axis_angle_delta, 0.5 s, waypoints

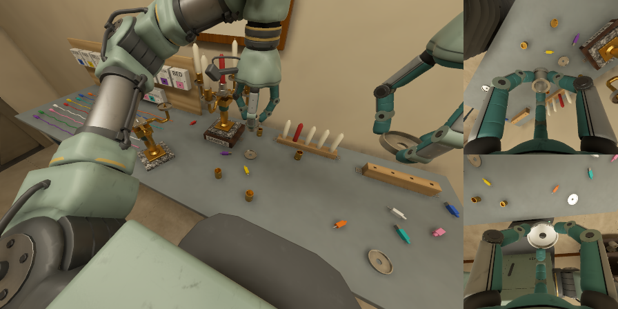R 348 -110 358, 0 0 -100, -58 -81 0, 48, tips 0 -27 147, 29 17 146, -30 18 146. L 412 130 280, 0 0 -100, 29 96 0, 26, tips 0 21 146, 17 -10 147, -19 -11 146. Base. Camera 98 35 498, 61 30 -73, 44 -90 0

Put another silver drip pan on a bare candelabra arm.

right position: 0.0 0.0 0.0; gripper: 3.3; thumb: 0.1 0.7 -0.2; index: -1.2 -0.5 -0.4; middle: 1.2 -0.5 -0.4
left position: 0.0 -0.1 0.0; gripper: 1.1; thumb: 0.0 -0.9 -0.4; index: -1.1 0.8 -0.5; middle: 1.1 0.6 -0.5
base: -0.6 5.0 0.0
